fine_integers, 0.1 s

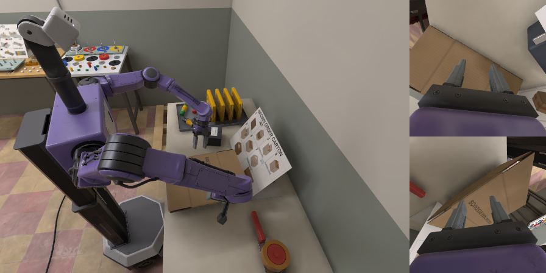R 445 -389 239, -12 39 -91, -86 41 29, 54. L 523 4 90, -31 -41 -86, 94 0 -34, 54. Base. Camera 263 -708 961, 26 64 -72, 93 -37 1
44528,-38892,23890,-15362,25552,6206,5388,52321,398,9043,20293,21771,-8158,5388,0,0,0

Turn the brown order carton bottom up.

42759,-39873,22613,-11872,25792,9736,5400,51236,-486,10534,17174,22664,-11975,5400,8,0,1
